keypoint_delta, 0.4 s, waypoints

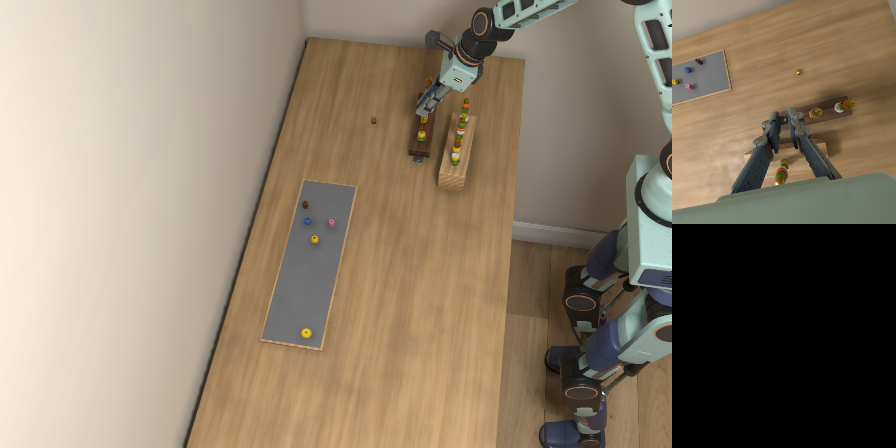R 158 1321 1223, -43 90 8, 18 0 98, 15. Base. Camera 1468, -3 83 56, 100 3 0

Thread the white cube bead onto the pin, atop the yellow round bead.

R500501502502500504501500495 B500500500
